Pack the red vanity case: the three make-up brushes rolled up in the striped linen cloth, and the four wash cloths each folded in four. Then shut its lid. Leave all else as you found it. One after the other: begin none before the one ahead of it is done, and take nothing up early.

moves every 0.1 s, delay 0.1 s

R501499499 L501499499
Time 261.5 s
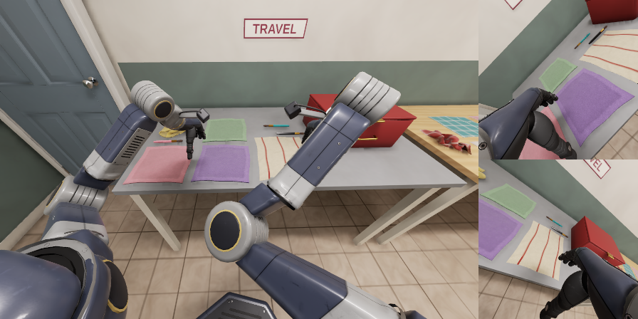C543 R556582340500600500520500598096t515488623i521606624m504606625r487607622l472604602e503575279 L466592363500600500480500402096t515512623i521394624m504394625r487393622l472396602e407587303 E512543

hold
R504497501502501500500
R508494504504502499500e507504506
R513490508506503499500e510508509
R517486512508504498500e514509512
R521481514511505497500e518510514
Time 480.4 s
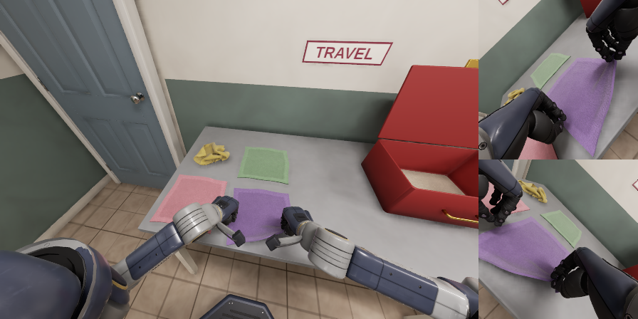C543 R543637307500600508497492600000t514539625i522553626m505552625r488547622l473549610e617604252 L497639316504600507453508412004t513465622i523446627m503444626r487444622l471442610e420630264 E512543

L502507491i500484499m501486500r500487499l501490499
L501507492500499500500i499492498r500494499l501491499
L500508492499498500500t501501500i498498498m500495500
L501508493499499501500
L501508494499499501500
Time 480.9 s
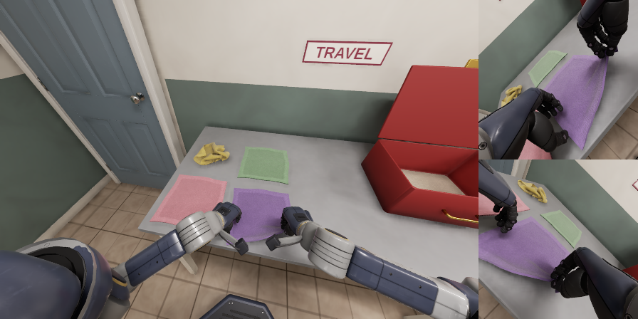C543 R543637307500600508497492600000t514539625i522553626m505552625r488547622l473549610e617604252 L497643312503600505455506411038t514480623i522427626m503428626r487428622l472426609e418629263 E512543

L501509494t501499501e497499496
L500509495t501499501i499501499
L500509495
L500508496
L499506498
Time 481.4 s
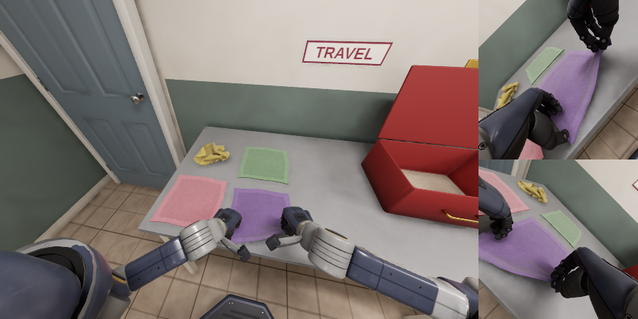C543 R543637307500600508497492600000t514539625i522553626m505552625r488547622l473549610e617604252 L498648309502600505455505411036t515479624i521428625m503427626r487428622l472425609e415628261 E512543

L499504498
hold
L500500499
hold
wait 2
L500501499
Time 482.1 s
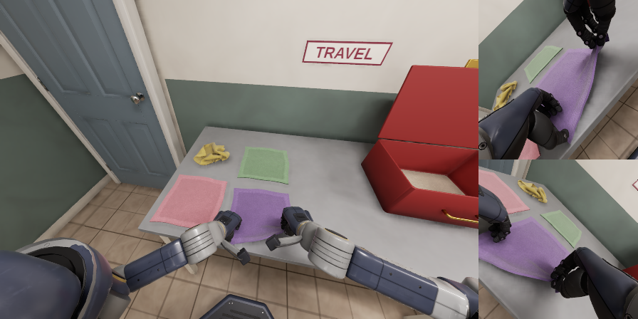C543 R543637307500600508497492600000t514539625i522553626m505552625r488547622l473549610e617604252 L498650309502600505455505411036t515479624i521428625m503427626r487428622l472425609e414627261 E512543

hold
L499501500
hold
L500501499
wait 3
Lt500495500i500503500m500506499r500505500l500505500
hold
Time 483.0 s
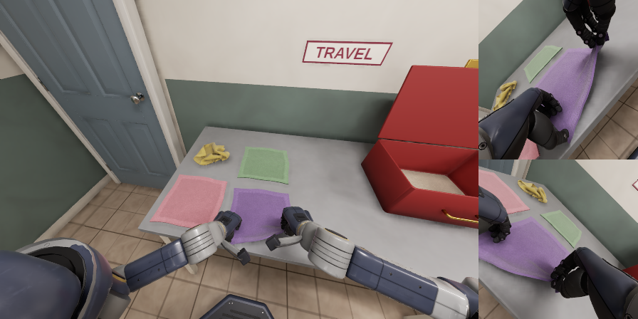C543 R543637307500600508497492600000t514539625i522553626m505552625r488547622l473549610e617604252 L498650309502600505455505411036t515479624i521428625m504427626r487428622l472425609e414627261 E512543

L500501499i500503501r500505500l500505500
Lt500496500i500503500m500505500r500505500l500505500
L500502500t500496500i500504500r500505500l500505500
Li500506500m500504500r500505500l500505500
L499501500t500496500m500505500r500505500l500505500
